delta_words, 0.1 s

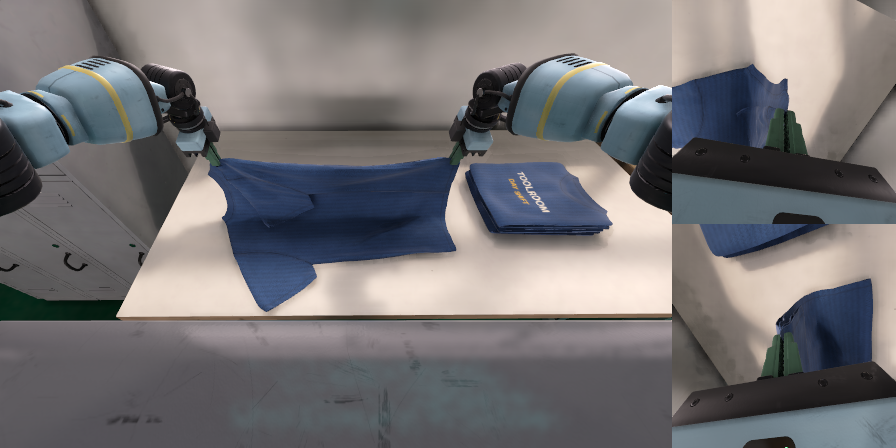R 313 433 558, 0 98 22, 0 22 -98, 3. L -318 434 555, 1 98 20, -2 -20 98, 4. Base. Head 0 52. Camera 1432, 0 79 62, 100 0 0

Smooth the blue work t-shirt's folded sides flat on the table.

R near 5 close 2 L near 6 close 1 B505500500
